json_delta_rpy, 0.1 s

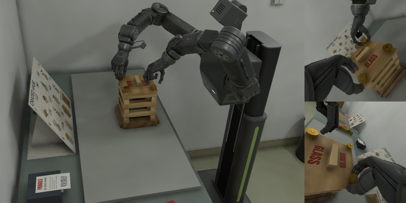R 525 -100 1053, 0 0 -100, 59 80 0, 32, tips 13 17 105, 20 61 105, 6 62 105, -9 34 54, -18 34 49. L 404 21 1079, 0 0 -100, -98 18 0, 37, tips 12 -15 104, 20 -64 105, 5 -64 105, -8 -34 55, -18 -33 50. Base. Camera 770 1274 1788, -24 -82 -53, -97 25 5

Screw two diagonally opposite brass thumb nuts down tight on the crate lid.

{"right": {"position": {"x": -0.5, "y": 0.1, "z": 1.3}, "rotation": {"roll": 0.0, "pitch": 0.0, "yaw": 2.2}, "ring": {"ring_x": 0.0, "ring_y": 0.0, "ring_z": 1.0}}}
